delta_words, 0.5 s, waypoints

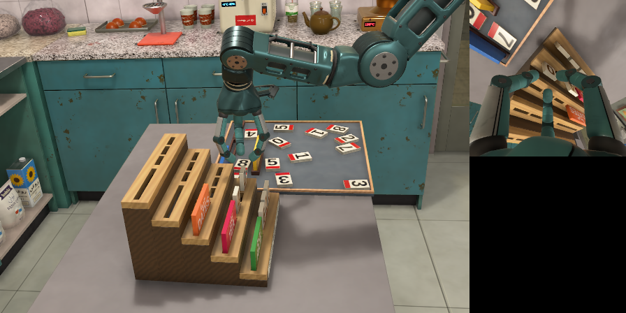R -17 504 988, -1 99 -14, 8 -14 -99, 34, tips 0 -26 153, 22 13 152, -21 12 152. Base. Camera 644, -3 46 89, 100 6 0

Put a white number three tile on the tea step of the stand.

R right 28 down 20 away 29 tipnear 19 cw 49 tipleft 10 open 12t500495500i506503500m495503500 B500500500
